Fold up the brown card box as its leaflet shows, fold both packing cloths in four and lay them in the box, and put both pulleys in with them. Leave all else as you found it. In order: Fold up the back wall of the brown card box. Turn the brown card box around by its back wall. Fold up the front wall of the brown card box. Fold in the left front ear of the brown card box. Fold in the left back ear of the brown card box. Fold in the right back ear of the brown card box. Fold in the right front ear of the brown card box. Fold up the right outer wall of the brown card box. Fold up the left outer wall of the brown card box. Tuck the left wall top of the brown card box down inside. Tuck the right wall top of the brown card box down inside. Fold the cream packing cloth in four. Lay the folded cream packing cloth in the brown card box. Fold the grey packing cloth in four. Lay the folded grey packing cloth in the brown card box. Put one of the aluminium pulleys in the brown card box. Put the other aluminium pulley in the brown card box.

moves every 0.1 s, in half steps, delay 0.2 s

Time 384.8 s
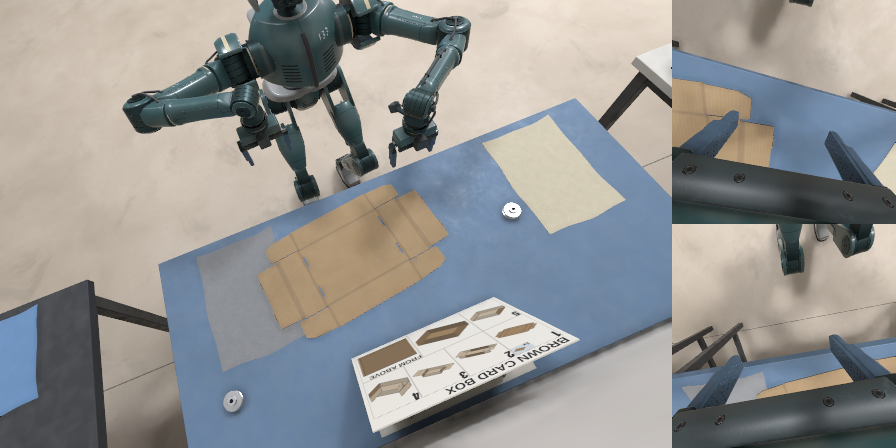C564 R428708413500600500592500539110e354664421 L533722411501600500592499539110e564675478

hold
B503498500
B511493500
B523487500
B535481500
B544475500
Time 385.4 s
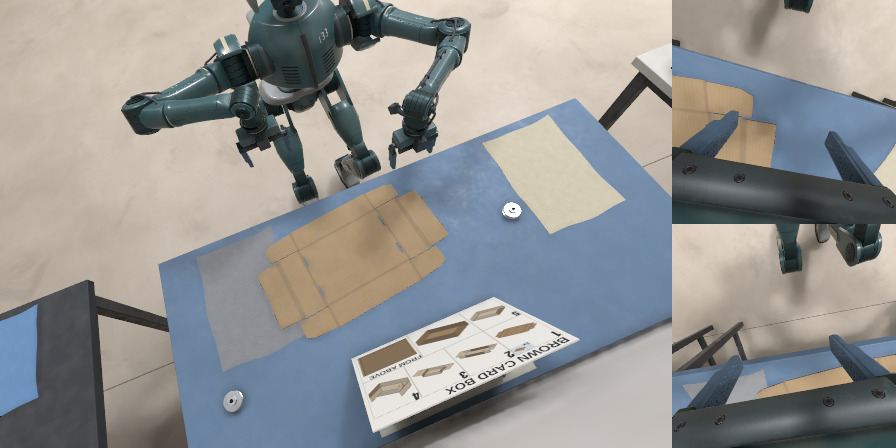C564 R427708406500600500592500539110e353664416 L532722405501600500592499539110e564675473

B551470500
B554468500
B556468500
B556468500
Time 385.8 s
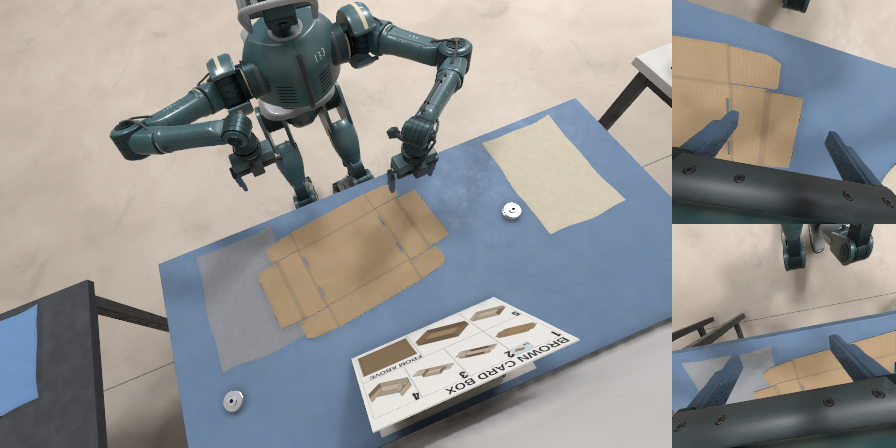C564 R424708384500600500592500539110e351664392 L529722383501600500592499539110e561675450

B552470500
B546474500
B538478500
B528483500
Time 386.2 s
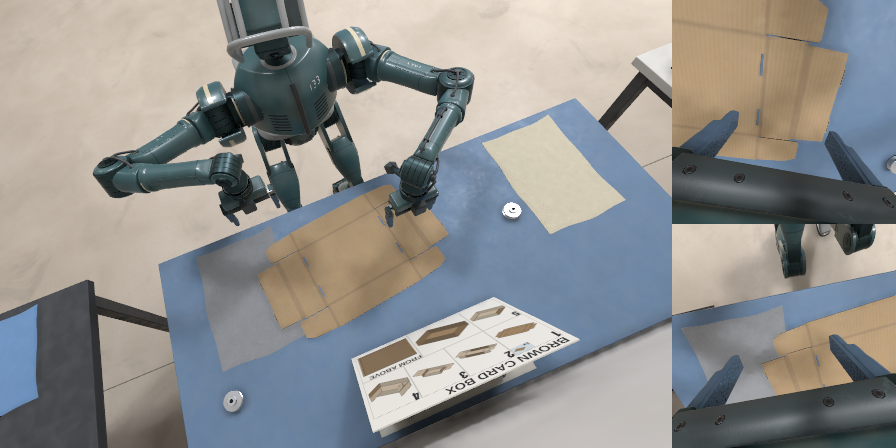C564 R421708359500600500592500539110e348664367 L526722358501600501592499539110e558675425

B517490500
hold
hold
hold
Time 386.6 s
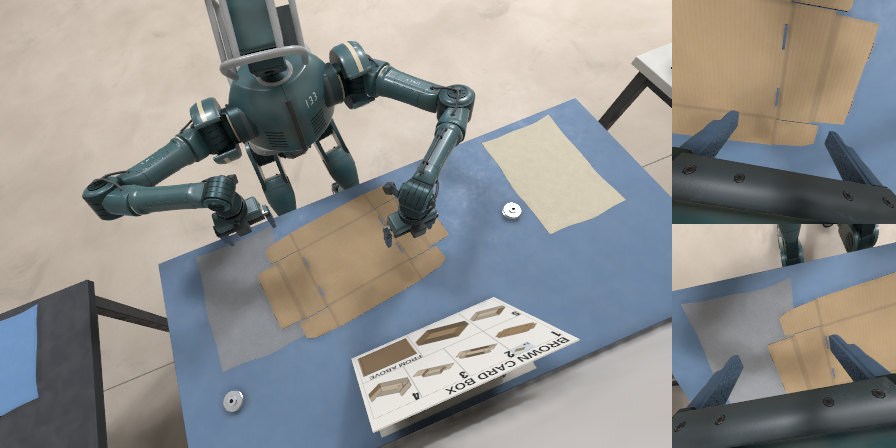C564 R420708349500600500592500539110e347664357 L525722348501600501592499539110e557675415

hold
hold
hold
R506502499 L497502505500504500490
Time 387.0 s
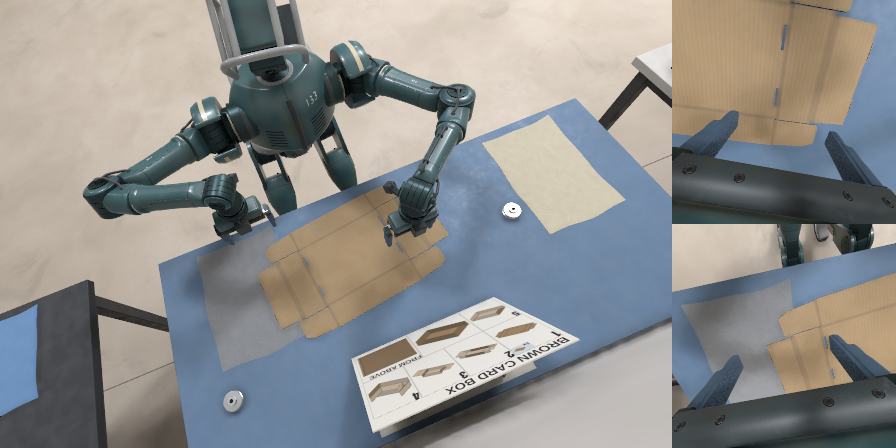C564 R420708350500600500592500539110e347664358 L525722349501600500592499539110e557675416

R512506496 L493504507500510500500
R520510495 L487504512500514498500
R525514495500498500500 L482506515500520498500
R533516493 L478508519500524498500
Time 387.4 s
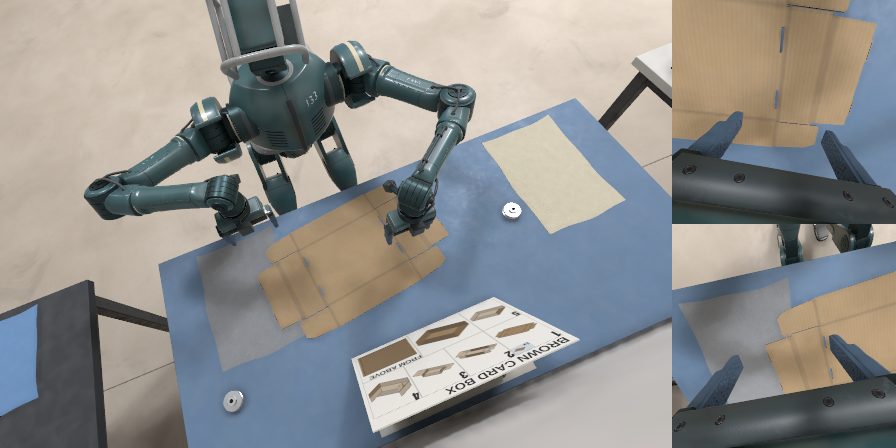C564 R423709349500600500592500539110e349664356 L524722350501600500594499534100e557675416

R539518491500498500500 L477510523500528500500
R541520490 L475510526500530500500
R541520490500498500500 L473510524500532498500
R541520490 L473510524500532498500
